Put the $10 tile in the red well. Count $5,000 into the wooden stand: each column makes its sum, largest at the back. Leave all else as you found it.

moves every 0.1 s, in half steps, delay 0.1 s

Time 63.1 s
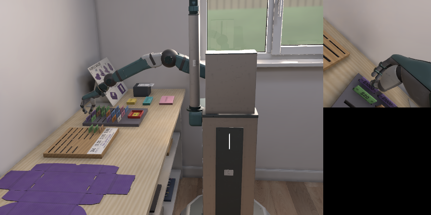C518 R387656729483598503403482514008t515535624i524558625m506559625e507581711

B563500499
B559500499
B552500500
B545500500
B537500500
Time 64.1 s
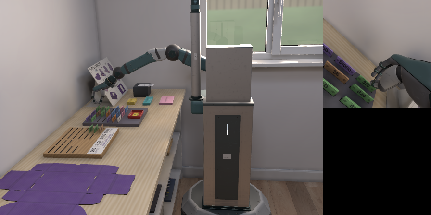C518 R393656772483598503403482514008t515535624i524558625m506559625e513581757

hold
hold
R500518498
R500536498
R500536500
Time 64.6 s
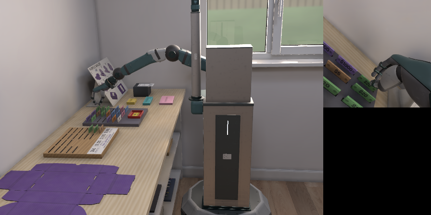C518 R393658771483598503403482514008t515535624i524558625m506559625e513581757

R502526500
R502514500
hold
R500500500
Rt500504500i500496500m500495500
hold
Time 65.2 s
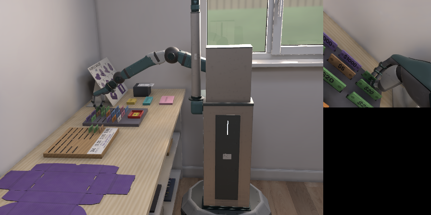C518 R393663771483598503403482514008t515535624i524558625m506559625e512584757

Rt500504500i500496500m500495500
Rt500504500i500496500m500495499
Rt500499500i500496500m500499499
Rt500503499i499500500m500498499
Rt501508497i499499499m500497498
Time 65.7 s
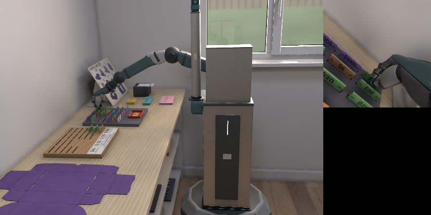C518 R393663771483598503403482514000t515538625i525553626m506553626e512584757

hold
R500498500i499497499
R500486500
R500470500
R504448501499500496500
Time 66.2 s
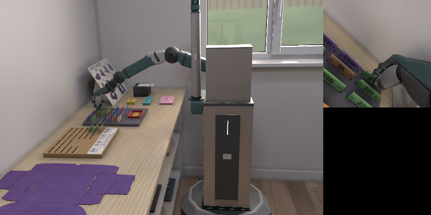C518 R393662771483598503403482514000t515539624i524554625m507554625e512584757

R509436509501498494500
R528452524505498493500
R548478542507498491500
R557494551509498491500
R553498547507498491500
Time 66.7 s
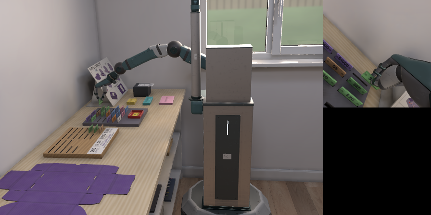C518 R399651776488599506402487513000t515539624i524554625m507553625e517574759

R532498530
R512500511502500498500
hold
hold
hold
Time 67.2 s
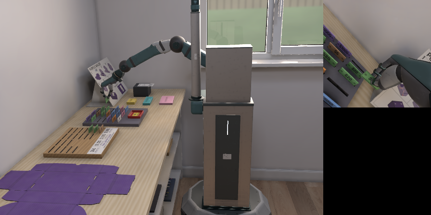C518 R406651783492599509401491511000t515539624i524554625m507553625e520569761

hold
B498500500
B491500500
B482500500
B472500500
B463500500
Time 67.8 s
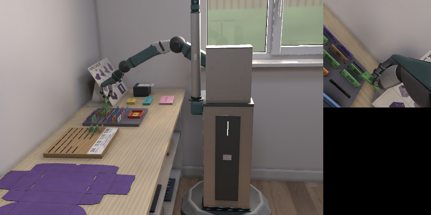C518 R406651779492599509401491512000t515539624i524554625m507553625e520569757

B454500500
B448500500
B442500500
B437500500
B434500500
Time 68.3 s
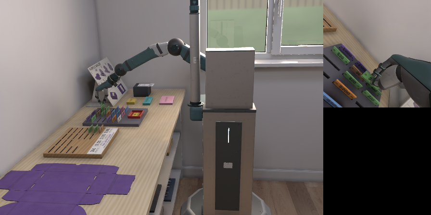C518 R402651754492599509401491512000t515539624i524554625m507553625e516569731

B433500500
B432500499
B434500499
B437500500
B441500500
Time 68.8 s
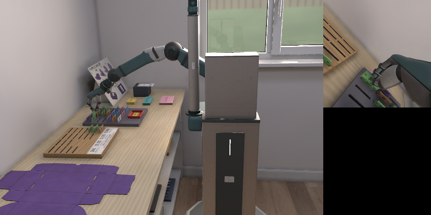C518 R397651717492599509401491512000t515539624i524554625m507553625e511569695

B446500500
Rt500506499m499497500 B452500500
B460500500
B469500500
B479500500
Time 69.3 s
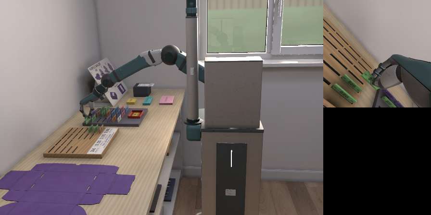C518 R393651689492599510401491512000t515539625i524554625m506553626e507569667

B488500500
hold
hold
hold
hold
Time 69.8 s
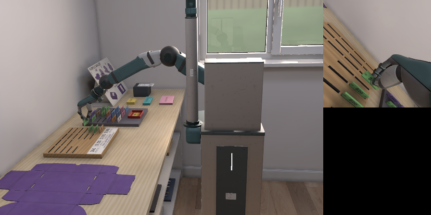C518 R393651683492599509401491512000t515539625i524554625m506553626e507569661

R501518496504496501500
R501534496506494501500
R497536496504496499500
R494528499
R492518499
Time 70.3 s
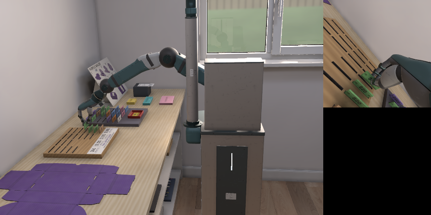C518 R393656683491599512401490508000t515539625i524554625m506553626e505571661

R492514499500500502500
R494510497
R497508496
R502510498
R502512500
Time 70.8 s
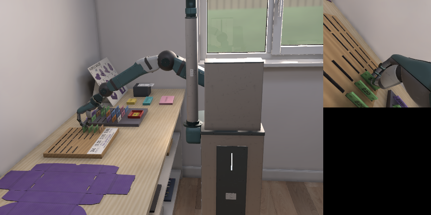C518 R391660682490599512401489508000t515539625i524554625m506553626e503575661

R502508500
hold
hold
hold
Rt500503499i500499499m500499499
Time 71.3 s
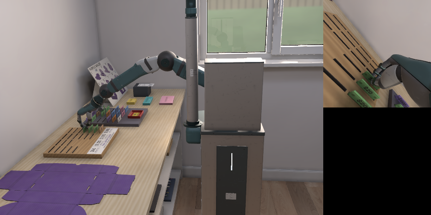C518 R391662682490599512401489508000t515539625i524554625m506553626e503575661

Rt501500500i500499500m500499500
Rt500498500i500502500m500502500
Rt500496500i500504500m500504500
Rt500495500i500505500m500505500
R500500500t500497500i500503500m500505500
